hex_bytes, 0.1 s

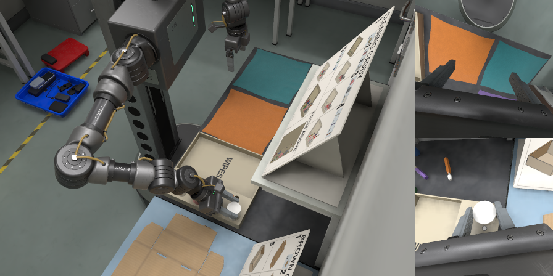R -9 1179 606, 70 71 -9, -13 0 -99, 44. L 27 1039 1145, 0 100 0, 39 0 92, 110. Base. Camera 1253, -6 80 60, 100 8 0

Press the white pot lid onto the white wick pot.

800800800800800800B0D800800800800800800000800800800
